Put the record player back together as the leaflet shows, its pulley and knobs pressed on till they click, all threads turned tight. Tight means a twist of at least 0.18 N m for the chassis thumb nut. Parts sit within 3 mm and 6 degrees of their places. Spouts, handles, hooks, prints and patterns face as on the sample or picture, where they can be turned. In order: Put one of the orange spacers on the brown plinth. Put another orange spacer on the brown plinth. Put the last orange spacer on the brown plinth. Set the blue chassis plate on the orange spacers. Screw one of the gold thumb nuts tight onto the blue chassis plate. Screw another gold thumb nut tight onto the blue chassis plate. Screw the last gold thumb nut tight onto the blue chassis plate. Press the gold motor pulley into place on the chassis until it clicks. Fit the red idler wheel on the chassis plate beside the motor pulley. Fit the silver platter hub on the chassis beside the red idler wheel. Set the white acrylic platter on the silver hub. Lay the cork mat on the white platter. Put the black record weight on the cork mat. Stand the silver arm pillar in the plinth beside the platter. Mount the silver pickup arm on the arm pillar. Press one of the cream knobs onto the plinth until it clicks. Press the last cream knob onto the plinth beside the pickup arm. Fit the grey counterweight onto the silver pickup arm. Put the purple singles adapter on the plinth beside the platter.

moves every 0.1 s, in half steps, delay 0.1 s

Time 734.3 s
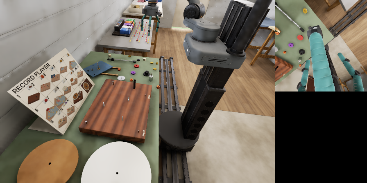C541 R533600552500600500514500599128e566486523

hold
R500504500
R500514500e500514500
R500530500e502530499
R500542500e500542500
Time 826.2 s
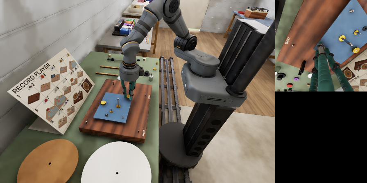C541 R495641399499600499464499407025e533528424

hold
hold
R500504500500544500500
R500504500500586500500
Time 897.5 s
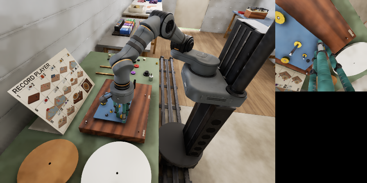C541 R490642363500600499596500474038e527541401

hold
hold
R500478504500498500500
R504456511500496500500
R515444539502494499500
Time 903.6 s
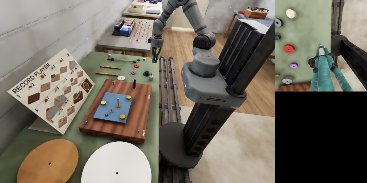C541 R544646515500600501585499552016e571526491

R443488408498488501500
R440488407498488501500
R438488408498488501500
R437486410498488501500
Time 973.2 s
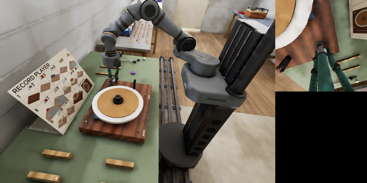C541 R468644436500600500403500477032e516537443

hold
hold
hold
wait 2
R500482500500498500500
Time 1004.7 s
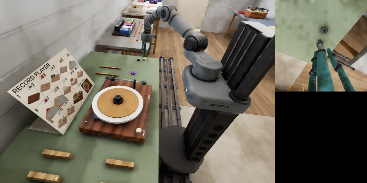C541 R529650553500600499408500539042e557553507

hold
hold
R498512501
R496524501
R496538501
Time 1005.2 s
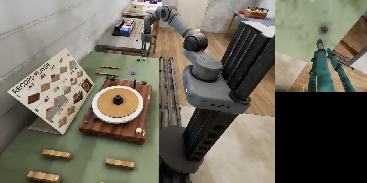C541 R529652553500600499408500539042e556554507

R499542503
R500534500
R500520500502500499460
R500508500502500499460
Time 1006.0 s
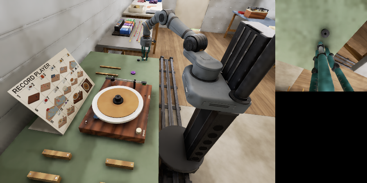C541 R529660553500600499408500539025e555559508

R499480498
R500456489e510468488
R498440460
R496440427500500500500
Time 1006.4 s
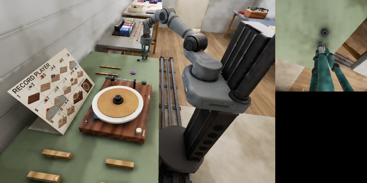C541 R528654551500600500408500539024e557552505

R494454402
R491468388
R492476386
R494478385
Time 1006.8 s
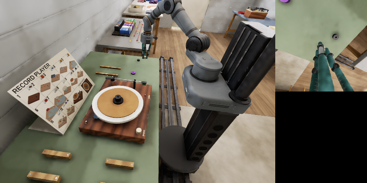C541 R527645530500600501408499539024e558534492

R494478387
R492478386
R492478386
R492478386497502499500e506466436
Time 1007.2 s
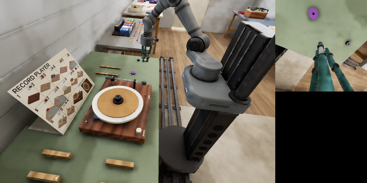C541 R525640506500600501408499539024e558524477

R492478386
R492478388
R491478388
R491478388
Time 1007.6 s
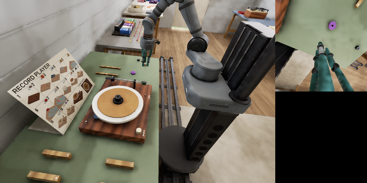C541 R524635482500600501408499540024e560517463

R490478386
R490478386
R490478386
R491478388
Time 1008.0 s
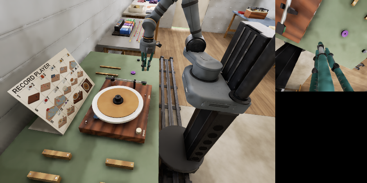C541 R522631457500600500408499540024e561512450

R492478386
R491482384
R489490385
R487502385
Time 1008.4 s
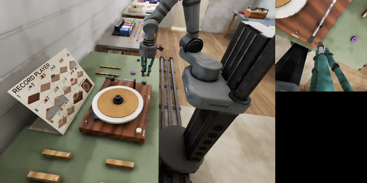C541 R520626433500600500408500540024e560510440

R489520391498502501500
R491538401e453520443
R495546434e461524457
R497544469
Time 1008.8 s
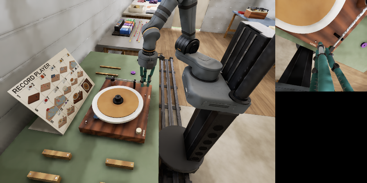C541 R519632411500600501409500541024e551513428

R498528490
R497512499
hold
hold
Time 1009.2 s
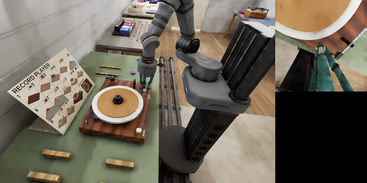C541 R518637409500600499409500541024e548515426

hold
R506508504
R514514508
R514518508
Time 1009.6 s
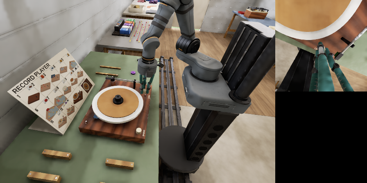C541 R519639410499600499409500541024e548516426

R510518505
R505516502
R501514502
R500514500
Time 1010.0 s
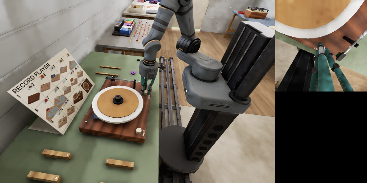C541 R521642410500600499409500541024e547517425

R500514500
R500516500
R500518500
R500512500
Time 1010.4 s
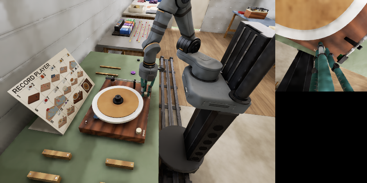C541 R521646410500600499409500541024e544519424

R500504500
hold
hold
R500510500
R500518500
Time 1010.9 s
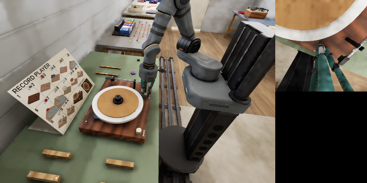C541 R521646410499600499409500541024e544520424

R500524500
R500526500
R500526500
hold
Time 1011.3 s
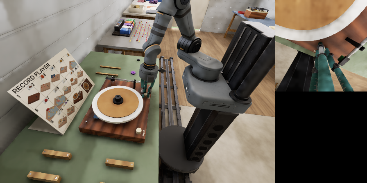C541 R521647410498600499409499541024e543520423

R500526500
hold
R500522500
R499512498
R499500498
R499498498
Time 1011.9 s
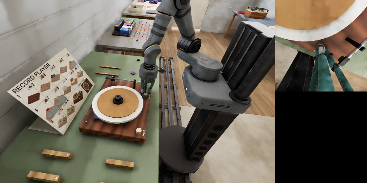C541 R521647410499600499409499541024e544520424

R499496498
hold
hold
R499498498501500497512
R499500498
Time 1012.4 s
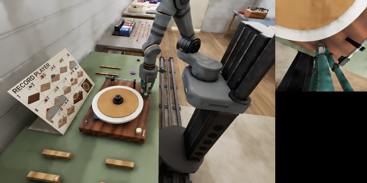C541 R521647410499600499409499541024e543520423

hold
hold
hold
hold
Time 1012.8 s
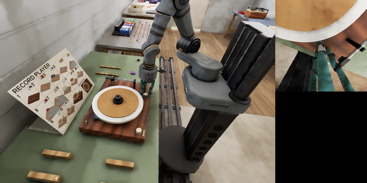C541 R521647410500600500409500541036e543520423

hold
R501480502500502500500
R501454504500508500500
R500426511500516500500
R499412526500524500500
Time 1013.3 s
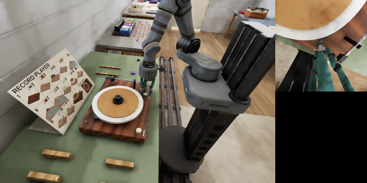C541 R521640411500600500411500545036e549515427

R496428557500530500500
R495458589500530500506
R495482608500530500500
R496498615502530499500
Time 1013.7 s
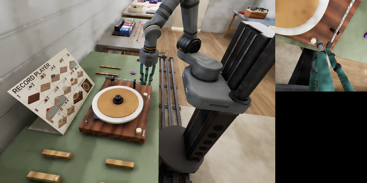C541 R520627425499600499422500562039e560510439

R495510613502530499500
R494518611502530499500
R493522614502530499500
R493524614502530499500
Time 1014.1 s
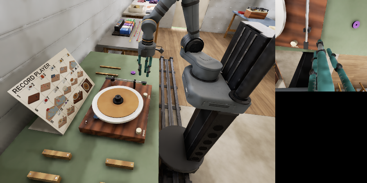C541 R519629449500600499437501578042e558512450

R495524613503530501500
R495524613503530501500
R494524611503528501500
R492526612502528499500
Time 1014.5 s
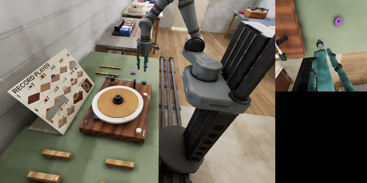C541 R518634473500600499456501590042e555517462

R493526614502530499500e488538566
R493526614503530501500
R495526613503530501500
R492526612503530501500
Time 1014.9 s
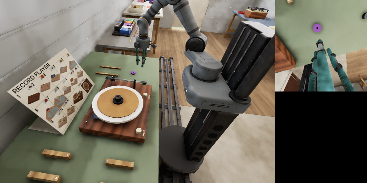C541 R517640497500600498476502597042e552526477

R492526612503528501500
R495524613503528501500
R495524613503530501500
R492526612503530501500
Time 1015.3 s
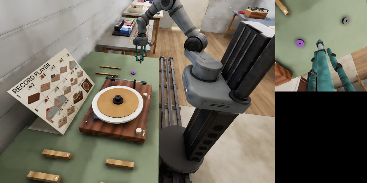C541 R516645521500600498498502600042e549537491

R492526610504528500500
R491524608504528499500
R492520586502522499500
R494516560503516501500
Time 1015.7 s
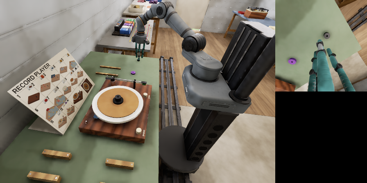C541 R515650544501600498519501598042e546554502

R497508531
hold
hold
R498500501
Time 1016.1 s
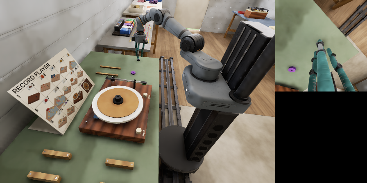C541 R514651549500600499524501597042e546558504

hold
R501510502
R501522502
R501534502
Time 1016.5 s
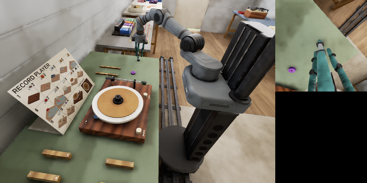C541 R514653549500600500523500597042e546559504

R498538501
R498532501
R500520500500500500460
R500508500500500500460
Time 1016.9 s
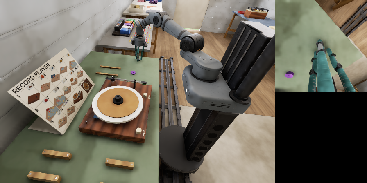C541 R514660550500600499524501597042e545563505

R500504500500500500460
R500502500500500500463
hold
hold
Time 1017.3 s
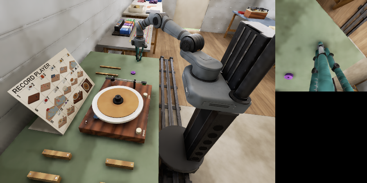C541 R514660550500600499524501597024e545564505

hold
hold
R499478498500504500500
R497458491500510500500
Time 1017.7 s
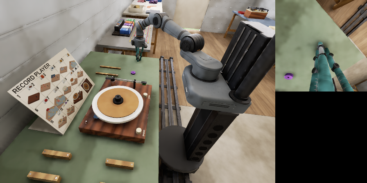C541 R514660549500600499524501597023e545562505

R485442465500520500500
R470440436500528500500
R458450415499534498500e485434448
R454466404499536498500
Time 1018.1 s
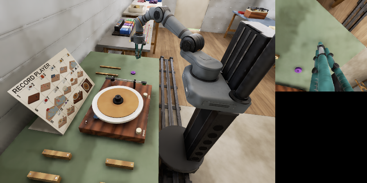C541 R510648541499600500540500592023e543548497

R455476402499534498500
R454476400498534501500
R452476398498536501500
R455476402498536501500
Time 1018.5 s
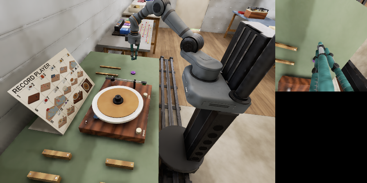C541 R500643519500600500562500578023e538538484

R452476400499534498500
R453476402499534498500
R452478400499534498500
R454478400498536501500
